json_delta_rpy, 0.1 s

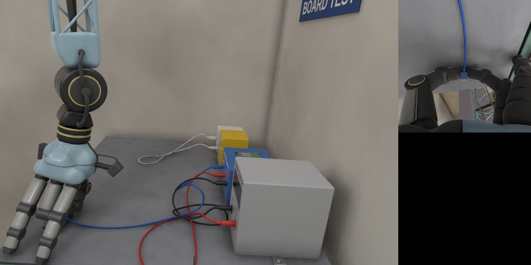R 501 -158 7, -16 2 -99, -66 -74 9, 11, tips 0 -19 157, 30 106 171, 0 15 160, -30 104 172. Camera 413 -744 378, 55 79 -29, 83 -55 7

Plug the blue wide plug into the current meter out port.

{"arm": {"position": {"x": -0.1, "y": -0.5, "z": 5.5}, "rotation": {"roll": 0.6, "pitch": 0.4, "yaw": 0.5}, "grip": 0.00, "index": {"index_x": 0.0, "index_y": -2.2, "index_z": 1.5}}}
